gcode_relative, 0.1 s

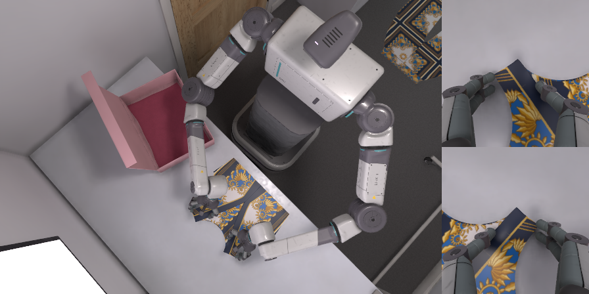R 701 27 20, 52 8 -85, 27 -96 7, 67, tips 0 -42 146, 12 42 146, -12 42 146. L 713 231 20, 51 -10 -85, -30 -95 -7, 68, tips 0 43 145, 12 -42 147, -12 -42 147. Camera 636 63 1434, -15 -12 -98, -67 74 1

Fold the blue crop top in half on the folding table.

T1 G91 G1 X0.7 Y-0.4 Z-0.1 A-0.1 B-0.3 C0.5 S57.8
T2 G91 G1 X0.0 Y-0.1 Z1.0 A0.0 B-0.1 C-0.5 S58.7
